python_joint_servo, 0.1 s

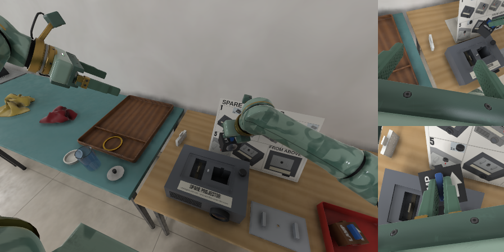R joints 72 16 -76 92 73 -91 -106, 547 11 243, 45 22 -86, 44 -90 0, 9. L joints 7 67 32 124 123 -98 -154, 419 379 457, 63 -41 -65, -54 -84 1, 110. Torso joints 390. Base. Camera 126 31 671, 67 24 -70, 34 -94 0
right.servo_j([1.253, 0.279, -1.327, 1.600, 1.278, -1.583, -1.854])
right.gripper.move(0.009)
left.servo_j([0.125, 1.177, 0.567, 2.164, 2.147, -1.719, -2.684])
left.gripper.move(0.110)
torso.move(0.390)
base.move(0.000, 0.000, 0.000)

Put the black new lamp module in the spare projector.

right.servo_j([1.253, 0.281, -1.327, 1.602, 1.279, -1.584, -1.853])
right.gripper.move(0.000)
left.servo_j([0.125, 1.176, 0.568, 2.166, 2.147, -1.719, -2.683])
base.move(0.003, 0.014, -0.013)
